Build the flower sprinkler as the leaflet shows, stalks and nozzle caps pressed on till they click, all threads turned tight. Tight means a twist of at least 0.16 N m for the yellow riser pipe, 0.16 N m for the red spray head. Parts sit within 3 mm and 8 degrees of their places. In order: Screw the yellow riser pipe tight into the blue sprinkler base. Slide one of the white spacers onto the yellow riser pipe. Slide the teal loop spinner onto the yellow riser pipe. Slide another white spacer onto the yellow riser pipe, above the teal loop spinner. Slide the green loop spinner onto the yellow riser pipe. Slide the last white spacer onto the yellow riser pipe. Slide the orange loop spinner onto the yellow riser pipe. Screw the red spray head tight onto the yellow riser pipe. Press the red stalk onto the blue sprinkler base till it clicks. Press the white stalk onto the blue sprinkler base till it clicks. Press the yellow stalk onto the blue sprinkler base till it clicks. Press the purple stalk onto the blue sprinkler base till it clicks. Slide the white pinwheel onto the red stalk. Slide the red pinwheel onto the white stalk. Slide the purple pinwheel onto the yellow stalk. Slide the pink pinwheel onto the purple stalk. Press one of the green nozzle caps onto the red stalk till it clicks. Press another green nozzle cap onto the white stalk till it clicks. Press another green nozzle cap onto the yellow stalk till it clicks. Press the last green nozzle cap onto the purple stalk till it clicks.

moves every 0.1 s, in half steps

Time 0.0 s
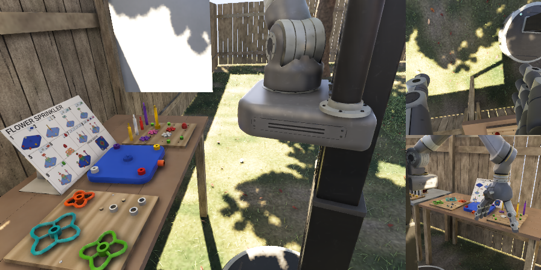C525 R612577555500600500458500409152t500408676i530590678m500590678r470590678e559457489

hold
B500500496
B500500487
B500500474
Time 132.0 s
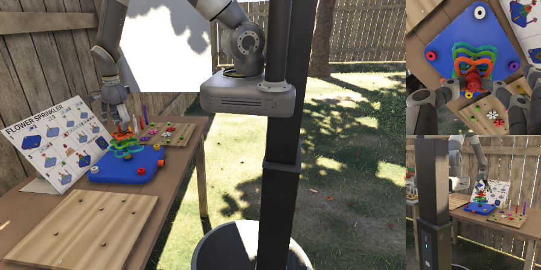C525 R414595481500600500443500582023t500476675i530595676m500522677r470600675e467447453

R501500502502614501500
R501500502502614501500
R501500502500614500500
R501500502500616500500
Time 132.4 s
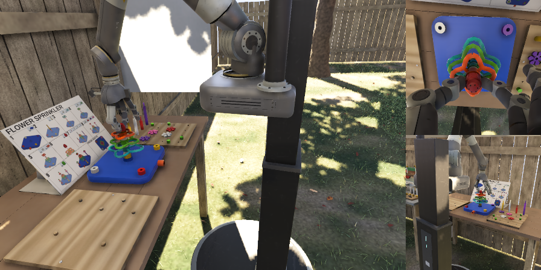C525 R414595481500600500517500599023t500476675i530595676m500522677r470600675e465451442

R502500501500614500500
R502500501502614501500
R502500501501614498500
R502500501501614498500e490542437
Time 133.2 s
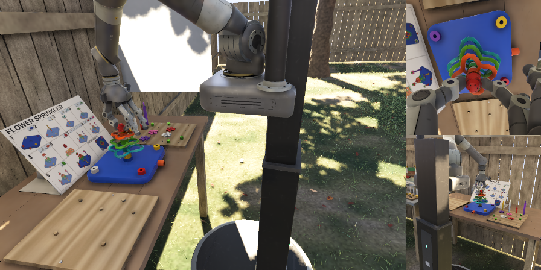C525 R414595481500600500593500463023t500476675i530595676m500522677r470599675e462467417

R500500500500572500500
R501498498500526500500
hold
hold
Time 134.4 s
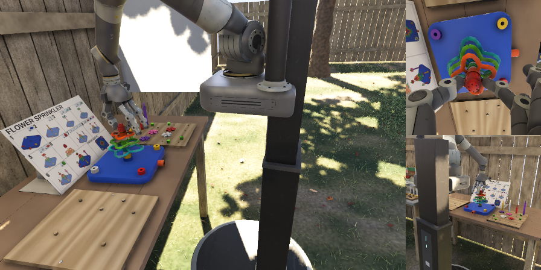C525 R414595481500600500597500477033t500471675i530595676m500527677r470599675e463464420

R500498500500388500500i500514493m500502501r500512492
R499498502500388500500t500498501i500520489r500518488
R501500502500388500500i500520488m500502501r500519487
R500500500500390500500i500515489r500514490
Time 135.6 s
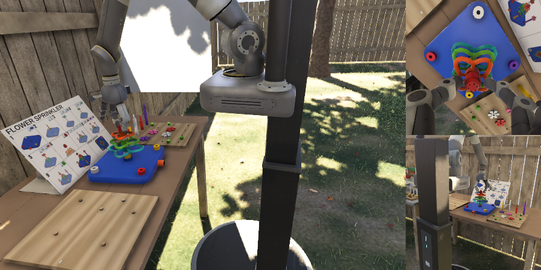C525 R414594481500600500428500569038t500469676i530624657m500529678r470624657e467447456

R500500500500390500500
R500498500500390500500e506494537
R500500500500390500500
R500500500500390500500
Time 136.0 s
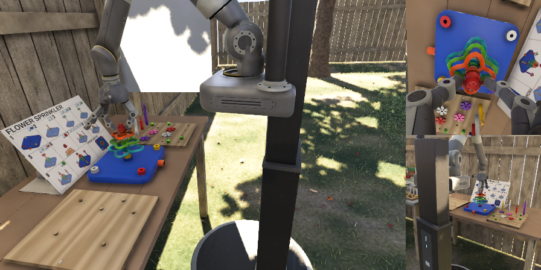C525 R413594481500600500400500490038t500469676i530624657m500529678r470624657e469445465

R500500500498388499500
R502500501498388499500
R502500501500390500500
R501500498500390500500
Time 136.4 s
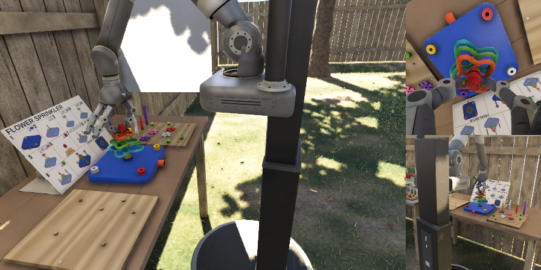C525 R414594481500600500444500417038t500469676i530624657m500529678r470624657e471445475

R501500498500390500500
R500500500500388500500
R502500501500390500500e505504533
R502500501500398500500
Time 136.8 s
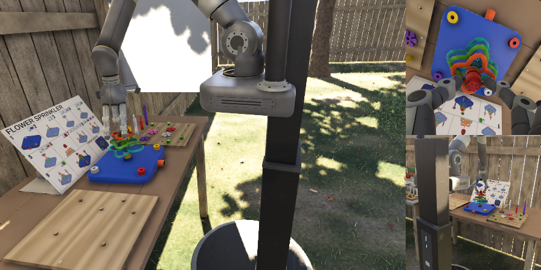C525 R414594481500600500526500403038t500469676i530624657m500529678r470624657e472446483

R500500500500436500500
hold
hold
hold
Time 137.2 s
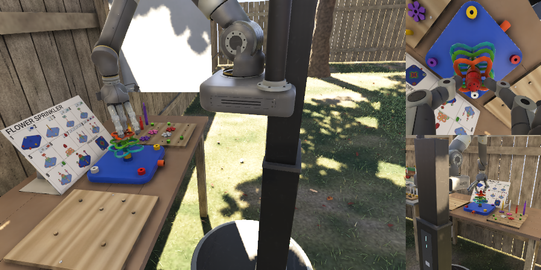C525 R414594481500600500552500415038t500469676i530624657m500529678r470624657e473446486

Rt500504500m500495500
R502502501
Rt500504500m500495500
Rt500504500m500495500
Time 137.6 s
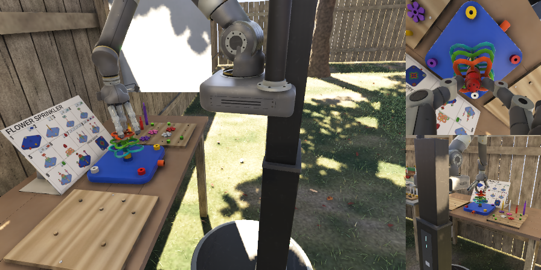C525 R414595481500600500552500414029t500472676i530624657m500525678r470624657e473446486

R500500500t500504500m500495500
R500500500500508500500t500499500m500499500
R500500500500548500500t500509497i500497503m500485494r500497503
R500500500500590500500t500518493i500493506m500471487r500493506
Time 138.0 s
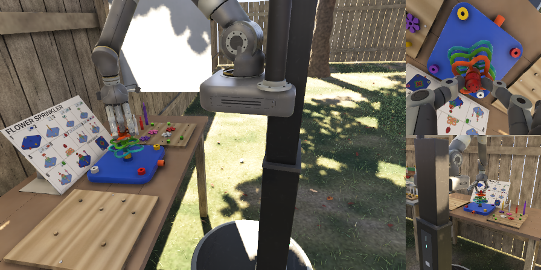C525 R414595481500600500528500404025t500474675i530623658m500522678r470623658e472446484

R498500499500608500500t500526489i500493506m500462480r500493506
R498500499500612500500i500492506m500463481r500492506
R498498501500610500500t500525490i500492506m500463481r500492506
R498498501500610500500i500492506r500492506
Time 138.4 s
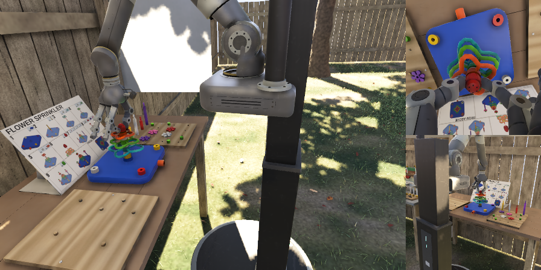C525 R414595481500600500446500416022t500476675i530613666m500521677r470613666e471445476

R498498501500612500500i500492505r500492505
R498498501500612500500i500492505r500492505e494500453
R499498502500610500500i500492505r500492505
R499498502502610501500i500492505r500492505
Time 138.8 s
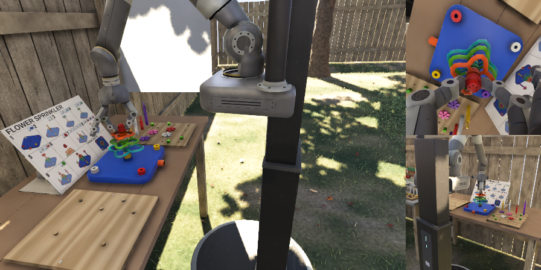C525 R414595480500600500401500487022t500475675i530604672m500521677r470604672e469446466

R499498504502612501500
R499498504500612500500
R501498504499610502500
R501498502502610501500
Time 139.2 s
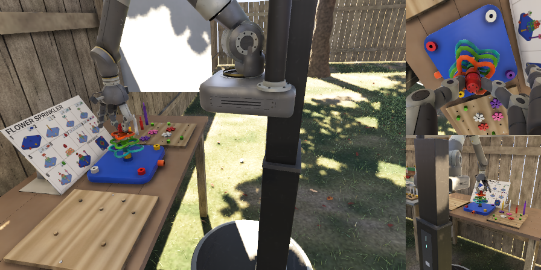C525 R414595481500600500426500567022t500475675i530599675m500521677r470600675e467447457

R501498502502612501500
R501498502500610500500
R503498503500610500500
R503498503502612501500e493518442
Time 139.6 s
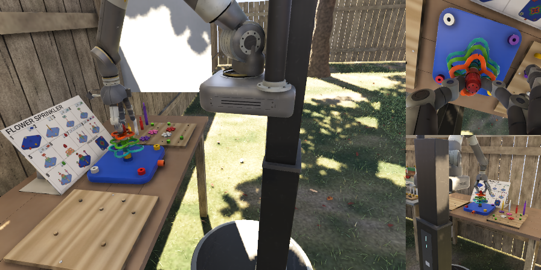C525 R414595481500600499492501600022t500475675i530599675m500521677r470599675e466450447

R504498501502610501500
R504498501500610500500
R502498501500612500500
R502498501502612499500
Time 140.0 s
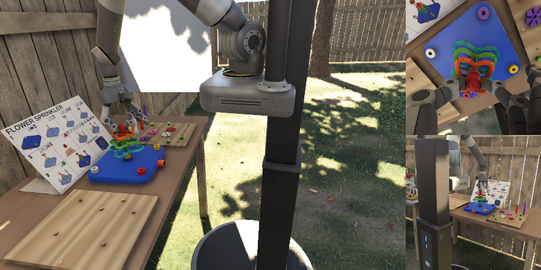C525 R414596481500600499571501571022t500475675i530599675m500521677r470599675e464455435

R502498501502610499500
R502498501500608500500
R502498501500602500500
R502498501500588500500
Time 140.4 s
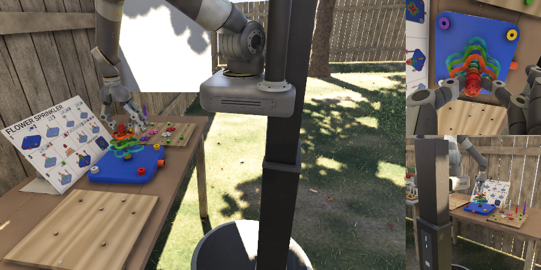C525 R414596481500600500599500488022t500476675i530599675m500521677r470599675e462462423

R501498498500552500500
R500498494501518498500
hold
hold
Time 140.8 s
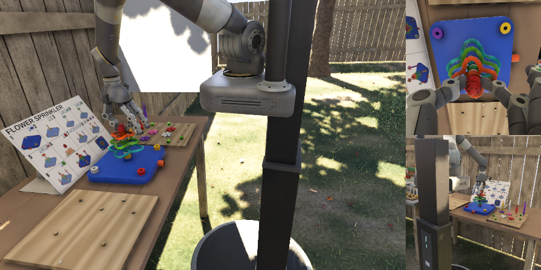C525 R414596481500600501596500473021t500477675i530599675m500521677r470599675e462465420

R500498494500522500500
R500498494498542499500
R498498493498550499500
R494496492499548502500
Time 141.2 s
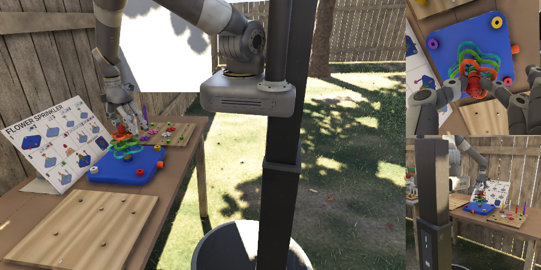C525 R415596481500600500584500445018t500479674i530599675m500521677r470599675e462469417

R493496494499528502500
R493496494500510500500t500519491m500462480r500499500
hold
hold
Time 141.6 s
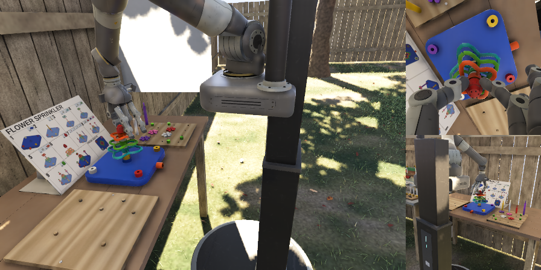C525 R415596481500600501579500438017t500480674i530599675m500520677r470597675e462470414

Rt500518492r500497501
Rt500514494m500471486r500498501
Rt500505498m500489496r500499500
R496494499t500499500m500501500r500502499
Rt500498500m500501500
R496494499t500497500m500501500
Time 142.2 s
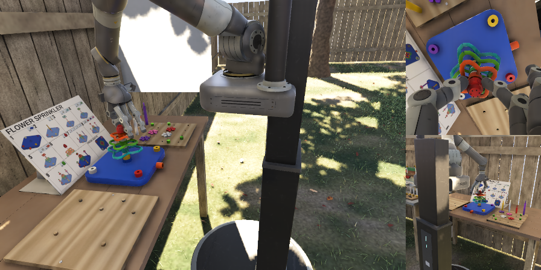C525 R414595481500600501579500438023t500479674i530599675m500525678r470598675e462470415

R499486498t500496500m500502499
R499474502t500493501i500512492m500503499r500513493
R499466525498494499500t500493501i500515491m500503499r500516490
R498466553498490499500t500494501i500516490r500516490
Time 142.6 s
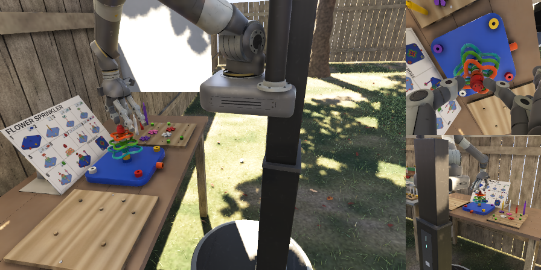C525 R414589484500600500580500440033t500472675i530612667m500528678r470610668e463467416

R497474586500486500500t500496501i500514490r500515489
R495482609500484500500i500507494r500511491
R496490621500482500500i500505496r500507494
R494498627500480500500i500505496
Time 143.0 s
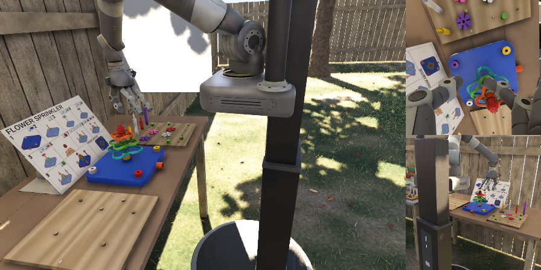C525 R413586509500600500587500451036t500470675i530619662m500529678r470623658e456465433

R494506627500480500500
R494512625500482500500i500504496r500501499
R495518623502482501500
R495524623501482502500
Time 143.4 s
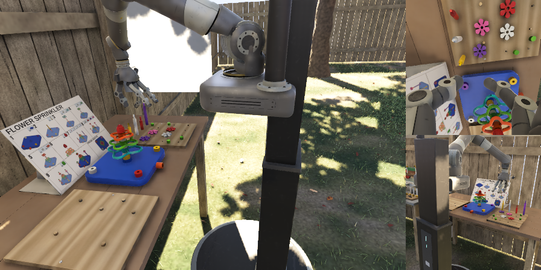C525 R411589537501600500594499465037t500470675i530624658m500529678r470624657e449471456

R494534619501482502500
R495544617502482501500
R495560609502484501500
R494572598501486502500
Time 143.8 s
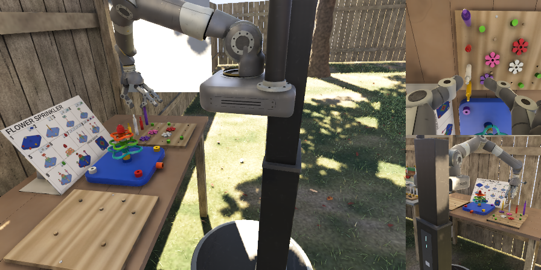C525 R410600562501600499597499477037t500470675i530624657m500529678r470624657e445483479

R494582573501488502500
R497582547501492502500
R498564522
R496540505
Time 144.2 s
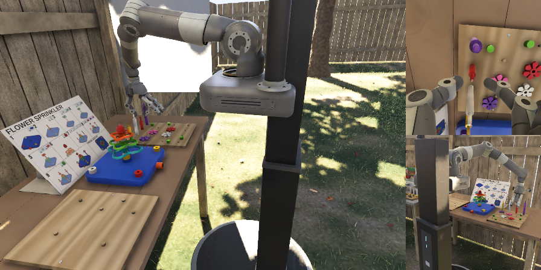C525 R410616572501600499598499483037t500470675i530624657m500529678r470624657e444497493

R498518499
Re496506493
R501500498
hold
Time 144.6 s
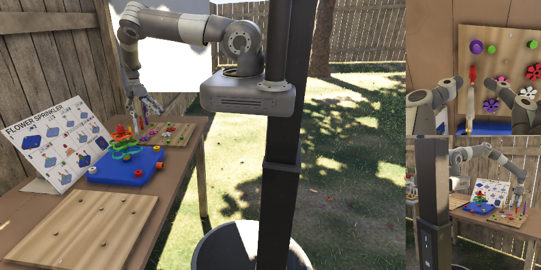C525 R410617571500600500598500482037t500470675i530624657m500529678r470624657e444499492

hold
hold
R499514498t500504500m500496500
R499530498
R500536500t500504500
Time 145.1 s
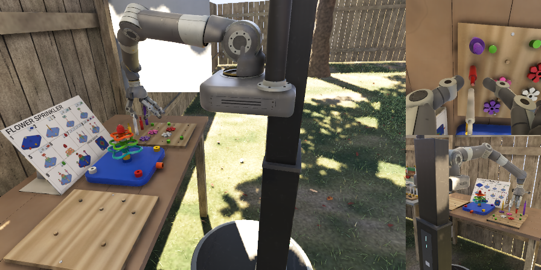C525 R410620571500600500598500482032t500472675i530624657m500527678r470624657e443501493

R500530500t500504500m500496500
R501522498t500504500
R500512500t500504500m500496500
R500506500t500504500m500496500
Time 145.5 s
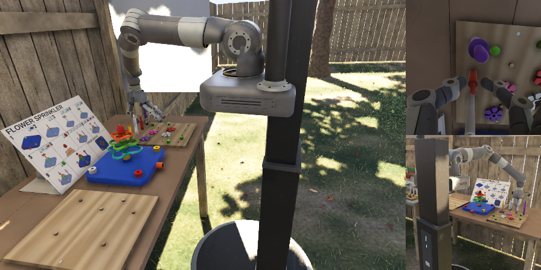C525 R410625571500600500598500482024t500476675i530624657m500523678r470624657e443505494

Rt500504501m500496501
Rt500504501m500496501
Rt500504500m500496500
Rt500505500m500494500
